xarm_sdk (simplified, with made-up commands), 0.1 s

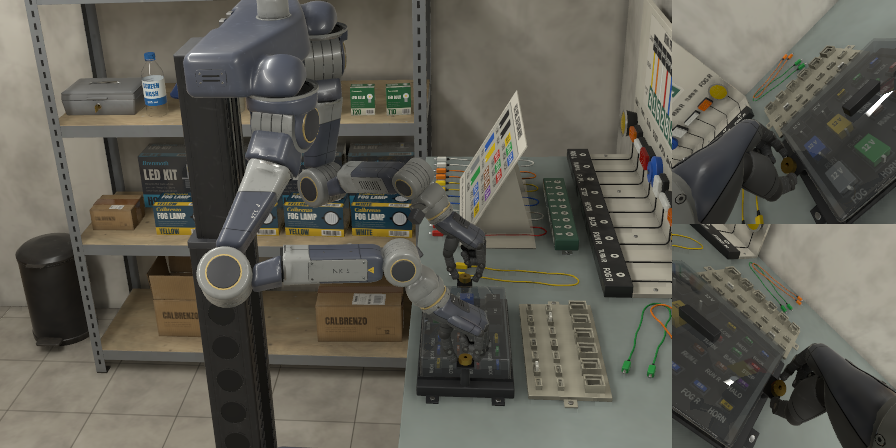R 405 -319 76, 0 0 -100, 99 12 0, 16, tips 15 25 124, 15 68 125, 6 43 74, -10 40 66, -22 39 60. L 404 -12 75, 0 0 -100, -99 16 0, 15, tips 15 -25 124, 15 -68 126, 6 -43 74, -10 -40 66, -22 -39 59. Base. Camera 406 -1758 1035, -14 89 -43, 99 13 -5
right.set_servo_cartesian([405.4, -319.4, 75.7, -180.0, -0.1, 96.8])
right.set_gripper_position(139)
right.move_thumb(15.2, 25.1, 124.3)
right.move_index(15.2, 68.3, 125.1)
right.move_middle(6.4, 43.3, 74.4)
right.move_ring(-9.6, 40.4, 66.3)
right.move_little(-21.5, 39.0, 59.9)
left.set_servo_cartesian([403.7, -12.2, 75.0, 180.0, -0.2, -99.2])
left.set_gripper_position(135)
left.move_thumb(14.8, -25.3, 124.0)
left.move_index(15.4, -68.2, 125.9)
left.move_middle(6.3, -43.1, 74.2)
left.move_ring(-9.8, -39.8, 66.1)
left.move_little(-21.7, -39.1, 59.3)
base.move(0.0, 0.0, 0.0)

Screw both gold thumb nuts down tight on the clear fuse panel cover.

right.set_servo_cartesian([405.1, -318.5, 75.9, -180.0, -0.2, 96.8])
right.set_gripper_position(137)
right.move_thumb(15.0, 25.0, 124.2)
right.move_index(15.1, 68.4, 125.0)
right.move_middle(6.3, 43.4, 73.8)
right.move_ring(-9.6, 40.4, 65.8)
right.move_little(-21.0, 39.1, 59.1)
left.set_servo_cartesian([404.6, -12.2, 74.5, 180.0, -0.1, -99.3])
left.set_gripper_position(133)
left.move_thumb(15.0, -25.2, 124.0)
left.move_index(15.3, -67.9, 125.9)
left.move_middle(6.2, -43.1, 74.3)
left.move_ring(-9.9, -39.8, 66.1)
left.move_little(-21.4, -39.1, 58.8)
